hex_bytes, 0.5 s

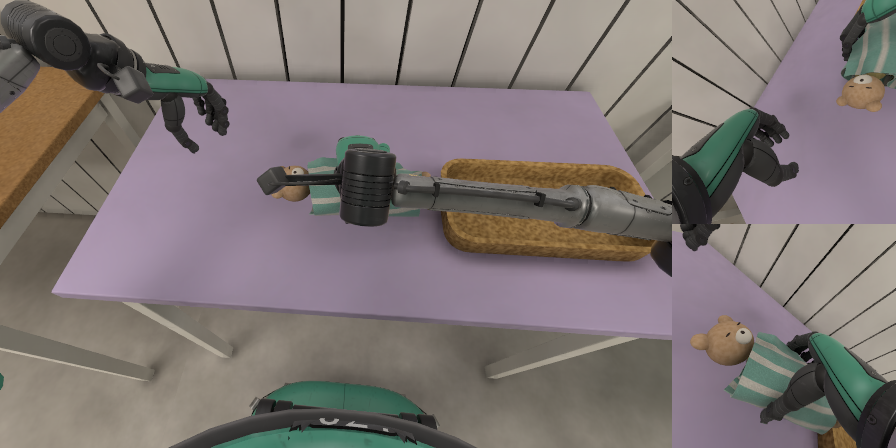R 18 406 340, 1 98 21, 3 -21 98, 90, tips 16 -12 123, 21 93 125, 4 92 126, -13 86 122, -28 83 109. L -221 355 405, 0 100 -1, -61 -1 -79, 40, tips 15 -19 124, 21 -74 126, 4 -75 126, -12 -75 121, -28 -77 109. Base. Camera 498, -1 84 54, 100 1 0

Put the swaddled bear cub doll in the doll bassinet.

2F18177348147FB81A382800800800800800800800800800800800800800800800800800800800800800931800800800800800800800800800800800800800800800800800800
